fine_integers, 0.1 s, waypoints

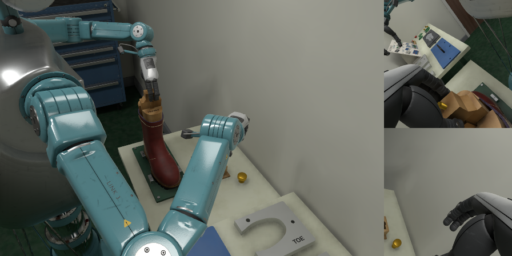R 432 -315 382, 28 13 -95, 86 40 31, 55, tips 16 12 124, 21 81 125, 5 82 125. L 423 110 318, 1 -1 -100, 26 97 -1, 25, tips 14 -26 124, 21 -65 126, 3 -66 125. Base. Camera -47 -741 924, 48 62 -62, 79 -61 1
43203,-31513,38164,15882,24883,3911,5522,1556,1159,12435,2133,8132,12515,453,8230,12525,42260,11034,31758,4115,31083,-95,2488,1431,-2557,12437,2061,-6516,12552,344,-6573,12522,0,0,0

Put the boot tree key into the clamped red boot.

43165,-31548,38072,15879,24880,3917,5539,1554,1170,12436,2130,8151,12517,452,8305,12536,42168,11190,28433,4016,31143,-748,1025,1626,-5181,11540,2015,-4864,12017,438,-5760,12169,-6,-11,-2
